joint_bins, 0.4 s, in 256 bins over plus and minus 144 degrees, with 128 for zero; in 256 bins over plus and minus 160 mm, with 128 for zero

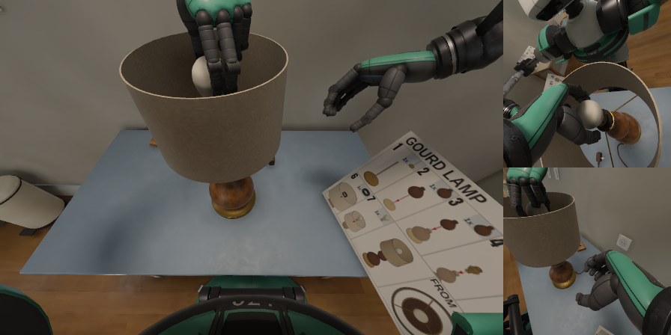R joints 96 80 -75 116 126 -63 9, 419 -177 346, -34 47 -81, 82 57 -1, 47, tips 15 16 124, 21 78 125, 4 78 125, -13 78 122, -27 80 110. L joints 135 25 -111 79 158 -101 -96, 416 63 421, 1 5 -100, 86 50 3, 64, tips 15 -6 124, 24 -85 125, 7 -85 125, -10 -40 62, -22 -40 56. Torso joints 227. Base. Head 0 45. Camera 143 0 549, 60 0 -80, 0 -100 0

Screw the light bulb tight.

128 128 128 128 128 128 128 126 128 128 128 128 128 128 128 128 128 128 128 128 128 128 128 126 143 136 143 115 148 169 167 128 127 128 128 128 128 128 128 128 128 128 129 128 128 129 128 128 128 128 128 128
